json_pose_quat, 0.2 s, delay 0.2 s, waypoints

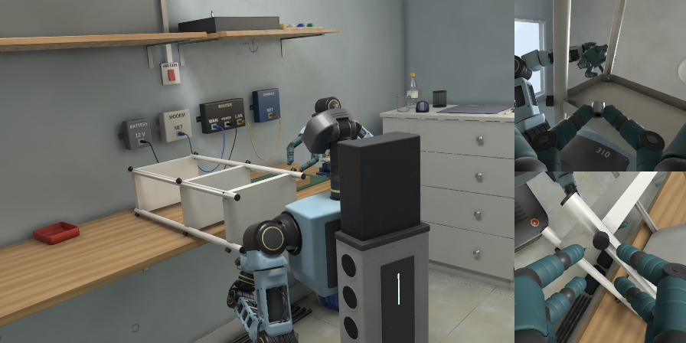R 322 -26 999, -11 66 -74, 49 69 54, 29, tips 18 -22 131, 19 23 131, -19 22 131, -19 -23 131. L 333 111 788, 14 -51 85, -7 85 53, 112, tips 19 92 115, 19 -92 115, -19 -14 131, -19 10 131. Base. Camera -992 760 1346, 87 -43 -23, -45 -89 -8
{"right": {"position": [0.322, -0.026, 0.999], "rotation": [0.142, -0.218, -0.907, -0.331], "gripper": 0.029, "thumb": [0.018, -0.022, 0.131], "index": [0.019, 0.023, 0.131], "middle": [-0.019, 0.022, 0.131], "ring": [-0.019, -0.023, 0.131]}, "left": {"position": [0.333, 0.111, 0.788], "rotation": [0.959, 0.272, 0.059, 0.055], "gripper": 0.112, "thumb": [0.019, 0.092, 0.115], "index": [0.019, -0.092, 0.115], "middle": [-0.019, -0.014, 0.131], "ring": [-0.019, 0.010, 0.131]}, "base": [0.000, 0.000, 0.000]}

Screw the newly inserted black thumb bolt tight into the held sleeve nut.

{"right": {"position": [0.322, -0.026, 0.998], "rotation": [0.142, -0.224, -0.907, -0.328], "thumb": [0.018, -0.023, 0.131], "ring": [-0.019, -0.022, 0.132]}, "left": {"position": [0.326, 0.138, 0.878], "rotation": [0.958, 0.260, 0.036, 0.114], "thumb": [0.019, 0.092, 0.114], "middle": [-0.019, -0.003, 0.127], "ring": [-0.019, -0.003, 0.125]}}
